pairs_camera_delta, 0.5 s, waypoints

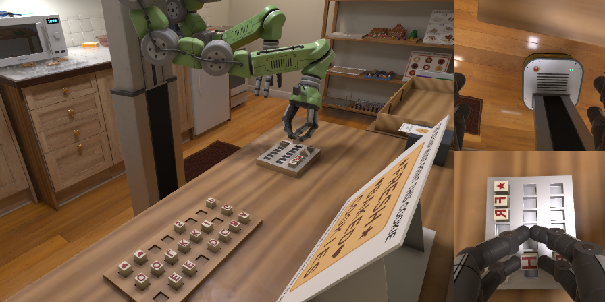R 211 -49 985, -26 96 7, -80 -26 54, 0, tips 18 -6 146, 18 7 146, -18 16 147, -18 -17 147. L 164 -245 1254, 1 89 46, -46 41 -78, 126, tips 18 74 147, 18 -74 147, -18 -74 147, -18 74 147. Base. Camera 486, -2 -89 -46

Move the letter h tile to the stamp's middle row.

R: position x=-1 y=+5 z=+4 rotation rx=+0.1 ry=+0.0 rz=+0.3 thumb thumb_x=+0 thumb_y=+2 thumb_z=-2 index index_x=+0 index_y=-4 index_z=-2 middle middle_x=+0 middle_y=-5 middle_z=-2 ring ring_x=+0 ring_y=+5 ring_z=-2 | L: position x=+0 y=+0 z=+0 rotation rx=+0.0 ry=+0.0 rz=-0.1 | base forward=+0 left=+0 turn_left=+0.0
